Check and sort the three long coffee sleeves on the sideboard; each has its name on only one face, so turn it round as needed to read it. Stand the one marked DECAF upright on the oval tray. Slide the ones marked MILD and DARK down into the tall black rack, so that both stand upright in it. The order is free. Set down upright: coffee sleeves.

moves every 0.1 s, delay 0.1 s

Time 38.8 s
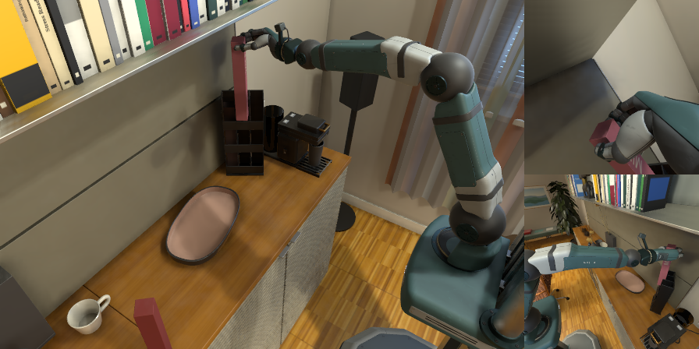C541 R484614526404524513512494599033t515520624i522568625m505569626e593591428

R500499500500500500500
hold
R500499501
R501500506499501500500
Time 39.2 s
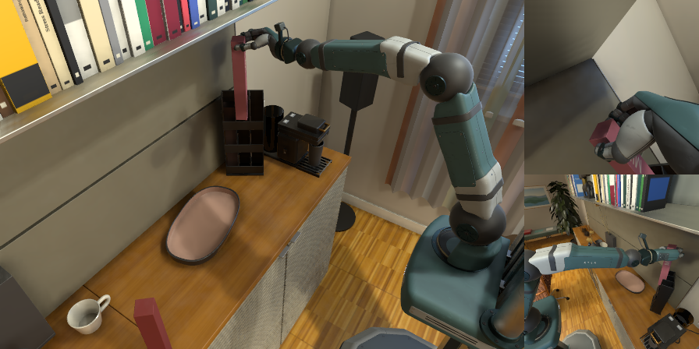C541 R484614526404524513512494599033t515520624i522568625m505569626e593591429

R502500511
R502500515498502501500
R502500517498502501500
R502500516499502500500
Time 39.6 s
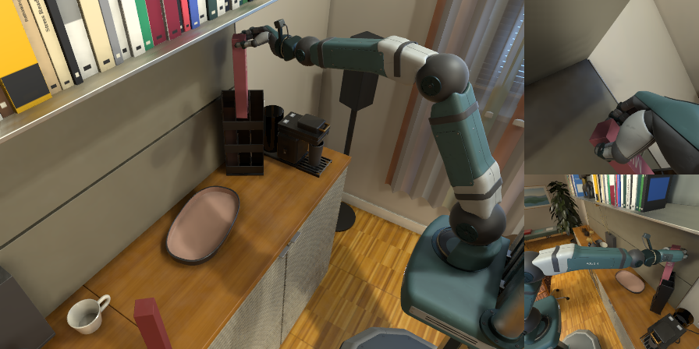C541 R484614532404524515515496599033t515520624i522568625m505569626e591593431

R501500513499502500500
R501499508
hold
hold
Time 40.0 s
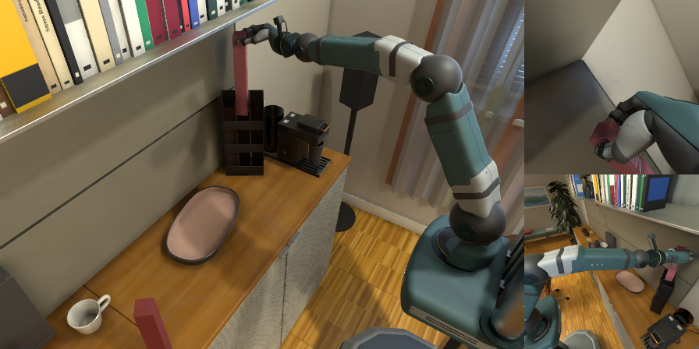C541 R485614535404524516516497599033t515520624i522568625m505569626e590595433

hold
R500509499
R500518499
R500523498
R500523498
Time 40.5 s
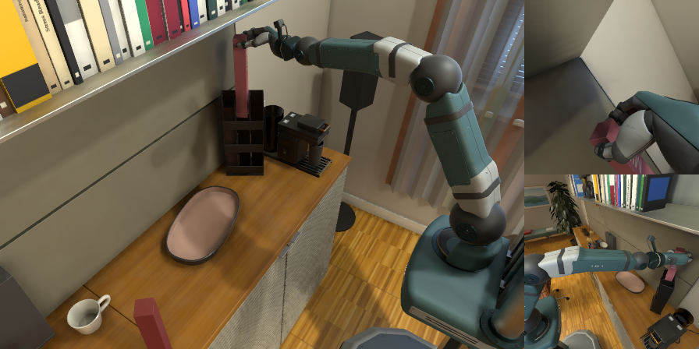C541 R485618535404524516516497599033t515520624i522568625m505569626e590595434

R500528499
R500534500500500500500
R500541501
R500545501
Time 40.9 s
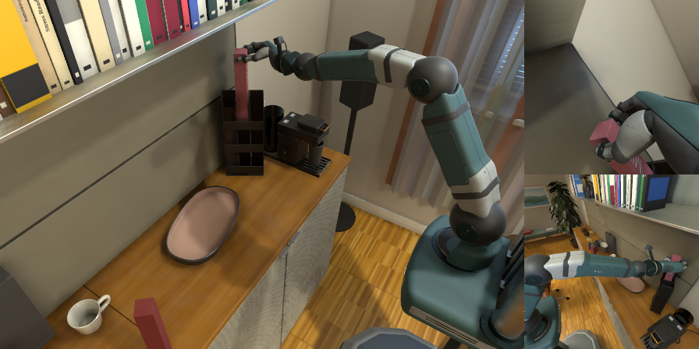C541 R485631535404524516516497599033t515520624i522568625m505569626e588597436

R500544501
R500541501
R500534500
R500526500
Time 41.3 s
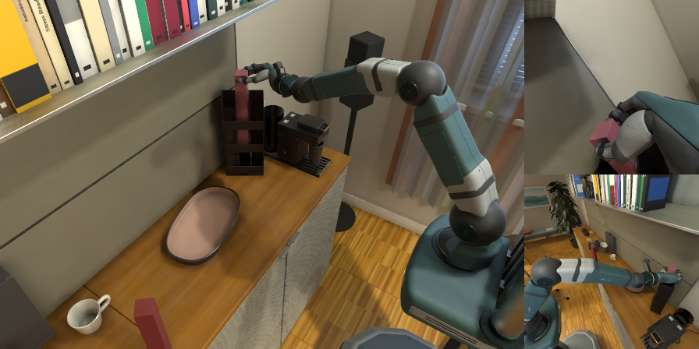C541 R485649535404524516516497599033t515520624i522568625m505569626e584602440

R500519500
R500516500
R500510500t502512498i499493498m500495498
hold
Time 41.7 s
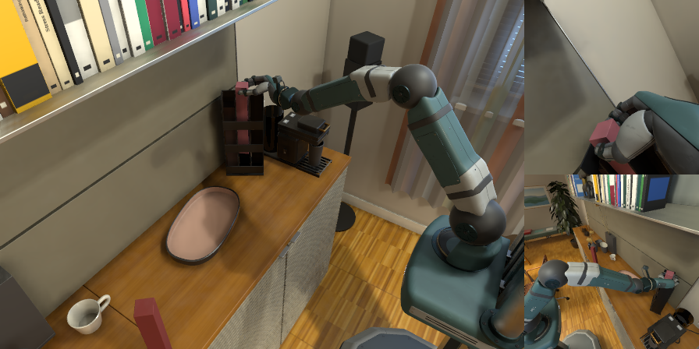C541 R485657535404524516516497599033t515520624i522568625m505569626e582604442

hold
hold
hold
Rt501506499i500496499m500498499
Rt499500500i501500500m500500501
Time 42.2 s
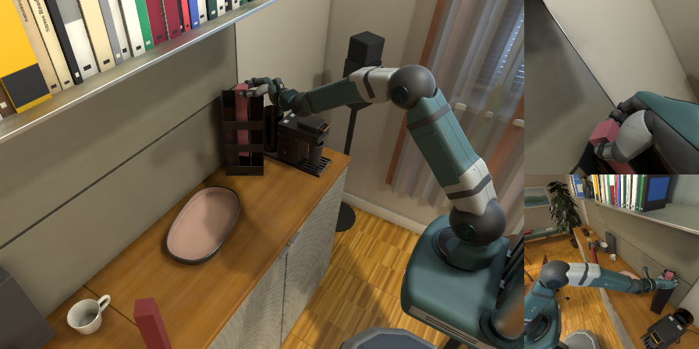C541 R485657535404524516516497599033t516520624i521568625m505568625e582604442

Rt500498500i500502500m500502500
Rt500496500i500504500m500504500
Rt500493500i499509500m500510499
Rt500494500
